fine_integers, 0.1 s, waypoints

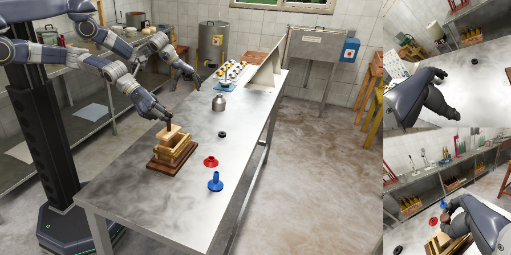R 629 -16 204, 58 47 -67, 63 -78 0, 22, tips 15 29 124, 23 65 125, 6 67 125, -10 43 56, -22 41 51. L 556 287 171, 5 -7 -100, -87 -50 -1, 96, tips 14 9 124, 24 -103 125, 6 -103 125, -10 -41 66, -21 -40 59. Base. Camera 1056 -748 669, -35 78 -53, 91 42 1
62927,-1572,20370,-24924,-8866,-11094,2222,1510,2894,12358,2339,6550,12492,603,6682,12473,-968,4304,5566,-2190,4144,5096,55631,28691,17131,26897,-15522,1184,9600,1450,902,12371,2410,-10289,12505,646,-10309,12537,-955,-4050,6637,-2094,-3962,5929,0,0,0

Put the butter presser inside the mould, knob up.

63489,-76,20120,-24241,-9905,-10798,717,1724,5268,11475,2181,5343,12099,540,5577,12062,-978,4327,5548,-2151,4127,5145,55576,28777,17154,26772,-15705,1112,9473,1455,836,12458,2396,-10141,12572,641,-10283,12534,-958,-4055,6654,-2070,-3956,5920,6,-46,3
